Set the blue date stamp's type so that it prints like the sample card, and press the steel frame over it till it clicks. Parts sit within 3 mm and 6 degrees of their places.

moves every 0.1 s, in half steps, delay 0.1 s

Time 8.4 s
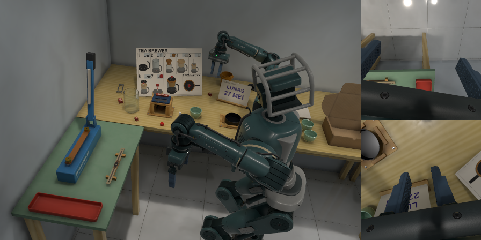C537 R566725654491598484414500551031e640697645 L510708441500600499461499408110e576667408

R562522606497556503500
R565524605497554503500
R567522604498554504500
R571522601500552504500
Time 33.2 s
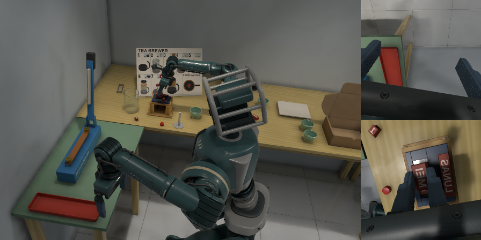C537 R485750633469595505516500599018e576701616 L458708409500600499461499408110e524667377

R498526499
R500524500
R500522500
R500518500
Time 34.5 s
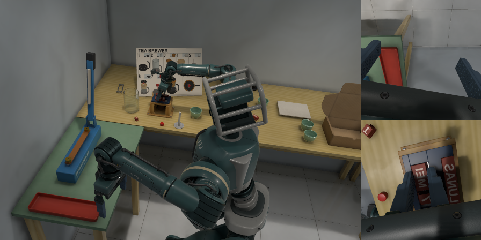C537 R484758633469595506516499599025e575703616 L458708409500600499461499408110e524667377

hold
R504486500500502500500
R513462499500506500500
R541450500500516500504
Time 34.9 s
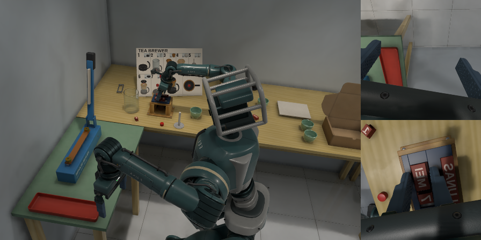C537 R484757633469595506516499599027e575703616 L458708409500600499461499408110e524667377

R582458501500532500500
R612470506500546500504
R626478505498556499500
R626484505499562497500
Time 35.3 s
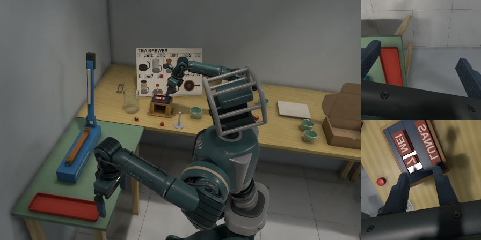C537 R502748633471595514541500591035e589707616 L458708409500600499461499408110e524667377

R626490505499566497500
R621492505499568497500
R620492504501568498500e552568474
R614494502499568497500e541558474
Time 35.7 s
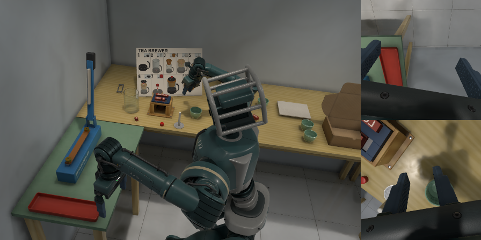C537 R528746634480595525578500562035e606722612 L458708409500600499461499408110e524667377

R611496503498570499500e545542471
R607496503499568497500e547520470
R601498501499564497500e552500468
R595496500499564497500e555480467
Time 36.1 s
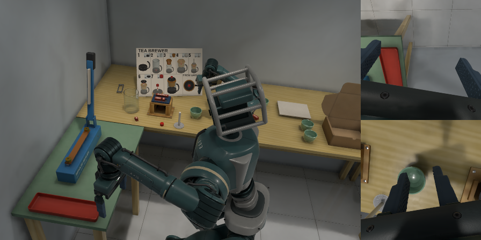C537 R551745635494595531598500519035e616732605 L458708409500600499461499408110e524667377

R598496499499566497500e560468460
R600496498499568497500e563462453
R602498499501568498500e557464450
R602500499500568500500e555460445
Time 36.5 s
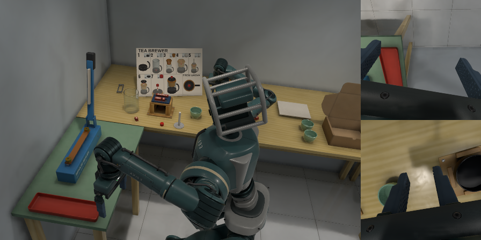C537 R571744635509595529596500471035e628726597 L458708409500600499461499408110e524667377

R603502497498568499500e552456443
R604502495498568499500e548444437 Le502498501
R602504495500568500500e543440433
R604504495500570500500e534432434
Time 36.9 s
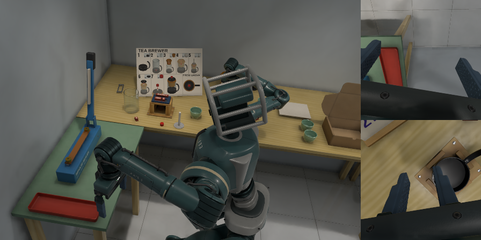C537 R593744634522595521570499429035e639717585 L458708409500600499461499408110e524667377

R607506497500568500500e526426433
R610510496500568500500e517430438
R615516494500568500500
R617524494500568500500
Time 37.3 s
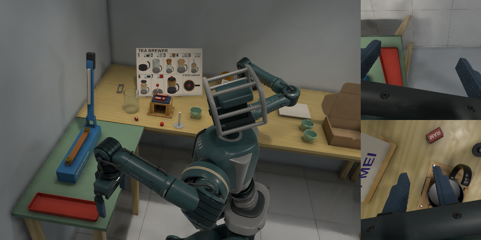C537 R616746633530595508527500404035e645702571 L458708409500600499461499408110e524667377

R616538496500564500500
R608550495501560498500
R591566494499552497500e508524490
R569576496498540499500e506534500
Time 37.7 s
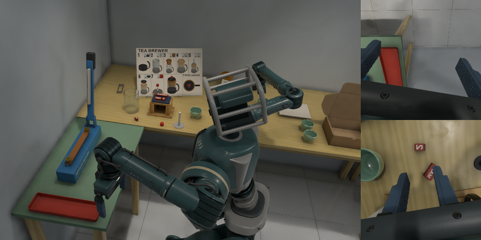C537 R640754632530595494481500402035e647701564 L458708409500600499461499408110e524667377

R537574500500526500500
R515558500500514500500
R503530499501506498500
R500510500
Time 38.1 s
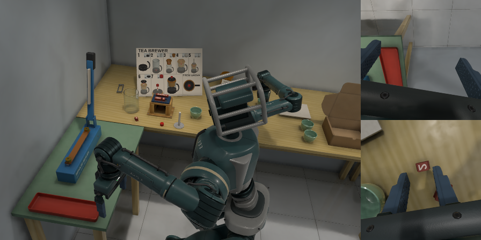C537 R647768632529595488464499407035e648707565 L458708409500600499461499408110e524667377

hold
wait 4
R497500501
hold
hold
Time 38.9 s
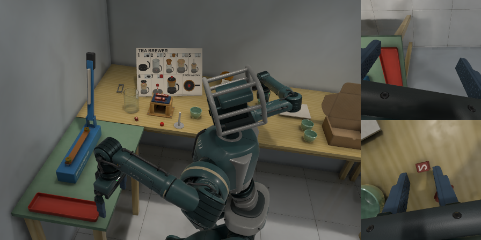C537 R647769632529595489464500407035e648708565 L458708409500600499461499408110e524667377

hold
R504520495499498502500
R508540492501496503500
R507544494
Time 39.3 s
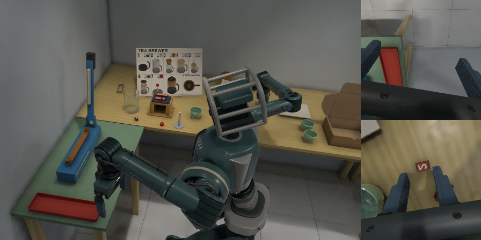C537 R647770632529595489465500406035e648708565 L458708409500600499461499408110e524667377

R503536499
R500526500e501516503
R500518500
hold
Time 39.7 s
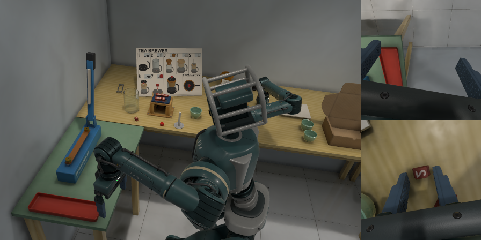C537 R648778631528595489466500406035e649711565 L458708409500600499461499408110e524667377

hold
hold
R500500500500500500465
hold
hold
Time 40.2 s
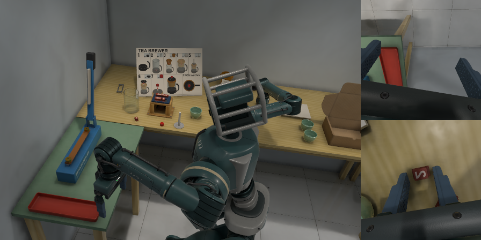C537 R648779631528595490466500406034e649712565 L458708409500600499461499408110e524667377

hold
hold
hold
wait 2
R497470501500492500500
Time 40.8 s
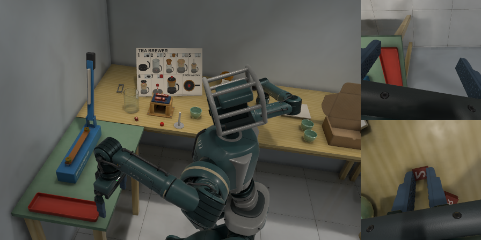C537 R648779631528595490466500406018e649712565 L458708409500600499461499408110e524667377

R487440505500484500500
R458422513500470500500e496468500
R425424523500454500500e491476516
R401436530499440497500e485478531
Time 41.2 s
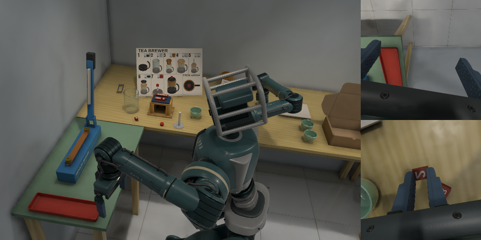C537 R644769632529595493477500403018e649707564 L458708409500600499461499408110e524667377

R389452534499434497500e484488539
R386468535500430500500
R390476535499430502500
R394482532499430502500
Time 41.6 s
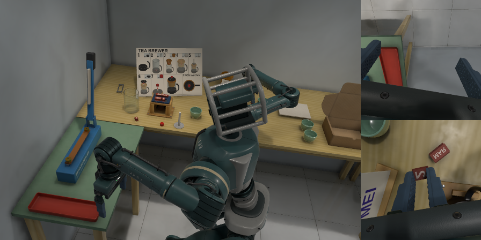C537 R622758639531595507523499403018e645704572 L458708409500600499461499408110e524667377

R395484528500430500500e477508545
R399486525502428501500
R400486521502428501500
R401488515500430500500
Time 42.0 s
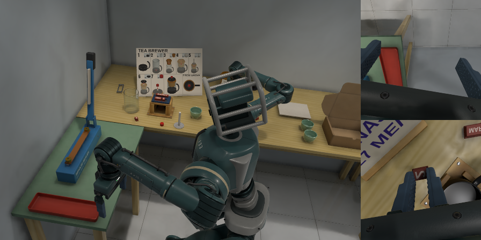C537 R600754645523595521568499427018e640705581 L458708409500600499461499408110e524667377

R400488511500430500500e476510538
R402488507500428500500e473516539
R403486505500428500500e471514538
R400486500499430502500e466514540
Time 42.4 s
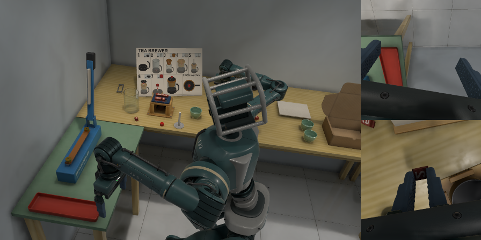C537 R579752647510595529596499471018e635707589 L458708409500600499461499408110e524667377

R400486495499430502500e467514538
R400486491501428503500e462514539
R400488486502428501500e458512539
R397486481500430500500e453514541
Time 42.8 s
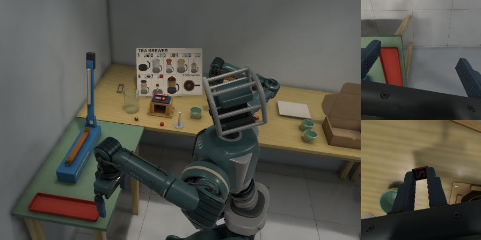C537 R558749647494595530598499522018e627710597 L458708409500600499461499408110e524667377

R395486476500430500500e445520544
R391486470499428502500
R388486467502428501500
R383488464500430500500
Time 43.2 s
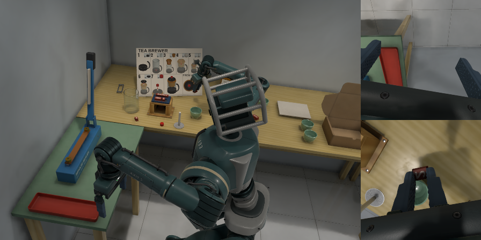C537 R535746642480595523574499568018e616713607 L458708409500600499461499408110e524667377

R377492462500432500500
R379500463499440502500
R389510465501448503500
R420524473501464503500
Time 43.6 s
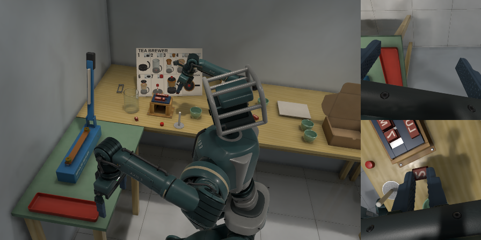C537 R510745634471595511534499594018e595718615 L458708409500600499461499408110e524667377

R454538485502478501500
R483528495
R496512498
hold
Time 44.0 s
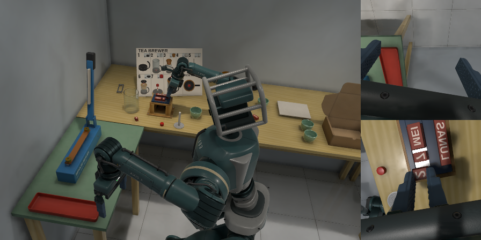C537 R498750630469595506515499599018e586721617 L458708409500600499461499408110e524667377

hold
R501508503498500499500
R500518504496500498500
R500524504
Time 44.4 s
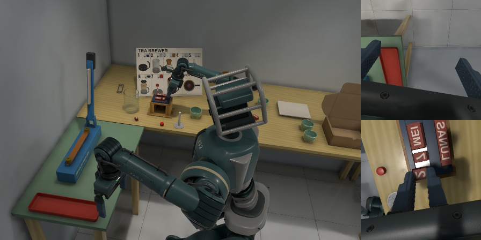C537 R498751630469595506515499599018e587721617 L458708409500600499461499408110e524667377

R499524502
R488516502
R479508504
R481506503
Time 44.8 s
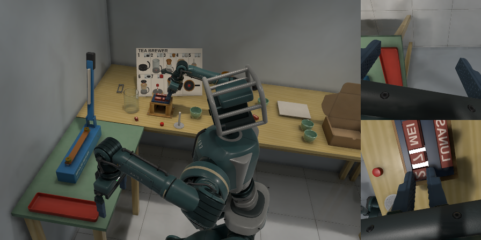C537 R498756631470595504515500599018e586722617 L458708409500600499461499408110e524667377

R493508501
R500510500
R500514500
R500510500
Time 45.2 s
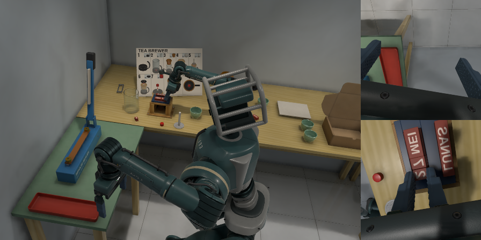C537 R495757631470595505515500599018e584722617 L458708409500600499461499408110e524667377

R500508500
R500508500498500499500
hold
R500508500498500499510
R500508500498500499509
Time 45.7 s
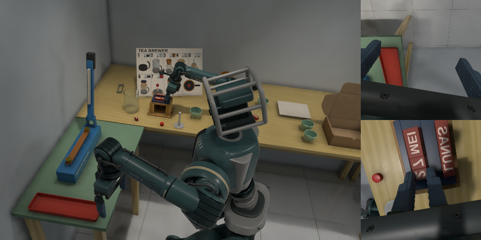C537 R495758631469595505515500599018e585722617 L458708409500600499461499408110e524667377

hold
hold
R500496500
R500476500
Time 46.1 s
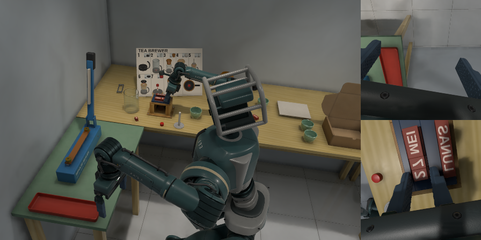C537 R495759631470595504515501599027e585723617 L458708409500600499461499408110e524667377

R502452501501500498540
R507426509500502496540
R511412520499502493540
R517412533499502491540
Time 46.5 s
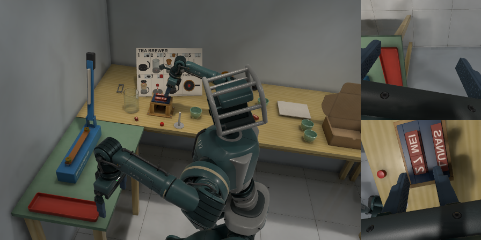C537 R496747632472596504516501599040e582721617 L458708409500600499461499408110e524667377

R522424542499502491540
R522444542499502493540
R520464534500502496540
R511482520501502498539
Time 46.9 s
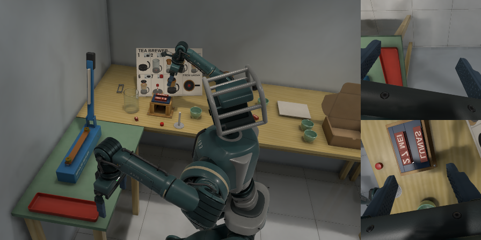C537 R501733640477597503518501598076e575718618 L458708409500600499461499408110e524667377

R503494508
hold
hold
hold
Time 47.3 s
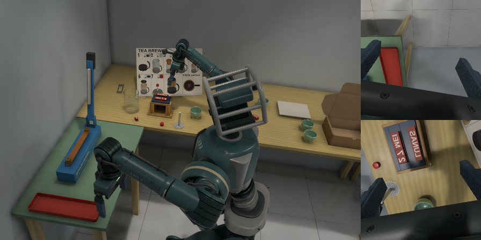C537 R501731642477597503518501598110e574717618 L458708409500600499461499408110e524667377

B501499501
B507498504
B518495511
B531491519
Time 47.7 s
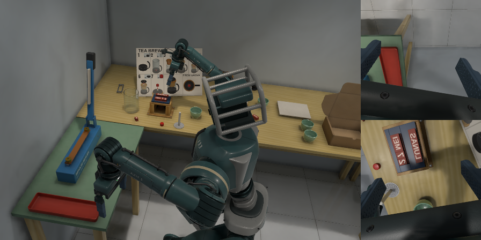C537 R499731642477597503518501598110e573717618 L457707410500600499462499408110e524667377

B543488527
B552486533
B559484537
B562483539
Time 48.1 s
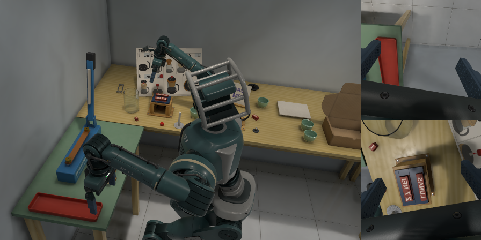C537 R471731648477597502509501600110e550717629 L448708413500600499470499405110e518667385

B563483539
B560484537
B554485534
B546488529
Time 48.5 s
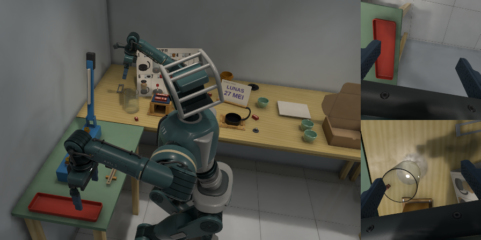C537 R431732653477597499498501600110e511717642 L435708416501600499480499402110e507667396

B535490523
B523494515
B510497507
hold
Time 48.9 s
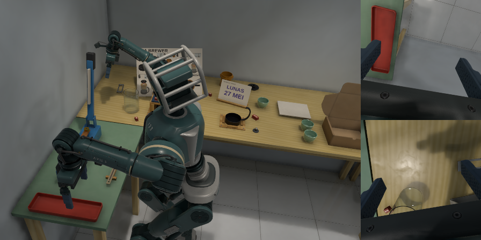C537 R410732653478597497492501600110e487717648 L428708417501600499486499401110e501667402

hold
hold
hold
hold
hold
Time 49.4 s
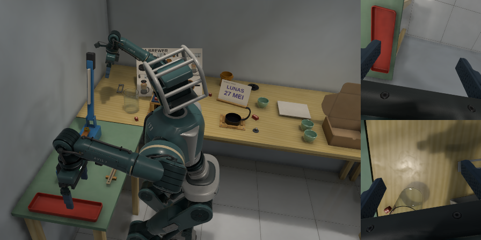C537 R410731653477597498492501600110e487717648 L428708417501600499486499401110e501667402

R505514519501500498500
R509532541500502496500
R515550563499504491500
R517560574500504489500
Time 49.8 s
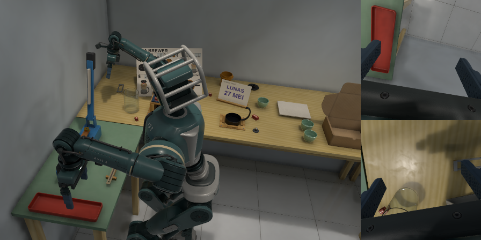C537 R411736658479598498493501600110e488717649 L428708417501600499486499401110e500667402

R520568582502504486500
R523572585502506484500
R521574585502506484500
R520576582502506486500
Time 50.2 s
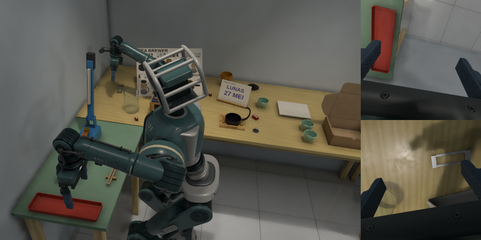C537 R416750676490599499497501600110e487719648 L428708417501600499486499401110e500667402

R517576574501506487500
R513572562502504490500
R508564538503502493500
R503552519
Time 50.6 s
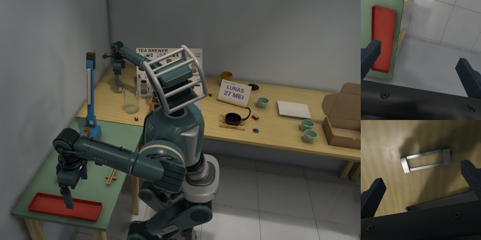C537 R420766690499600499500501600110e481722646 L428708417501600499486499401110e500667402

R500530506
hold
R500498500500500500500
R500498500
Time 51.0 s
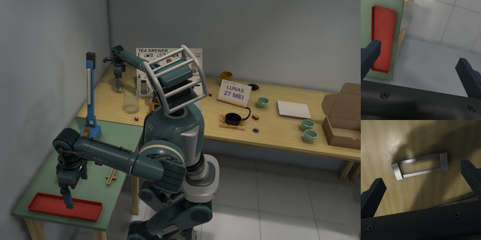C537 R420771691500600500500500600110e479724646 L428708417501600499486499401110e500667402

hold
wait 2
R501500498
hold
R503500499
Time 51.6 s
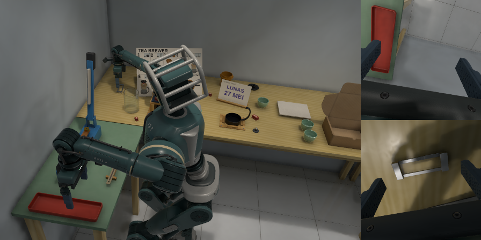C537 R420771691500600500500500600110e479724646 L428708417501600499486499401110e500667402

hold
hold
hold
R503524499500502500500
R507546499500504500500
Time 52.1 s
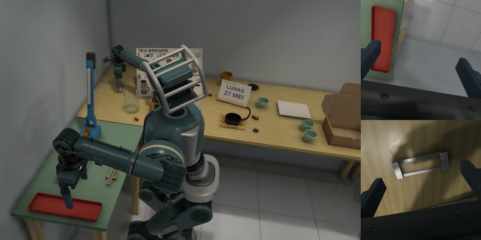C537 R420771691500600500500500600110e480724646 L428708417501600499486499401110e500667402

R507550499
R503538499
R498526499
R498518499
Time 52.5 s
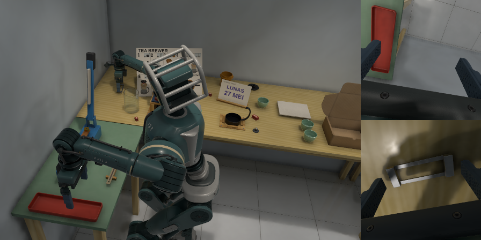C537 R421780691500600500502500600110e482727646 L428708417501600499486499401110e500667402

hold
R500502500
hold
hold
R500500500500500500472
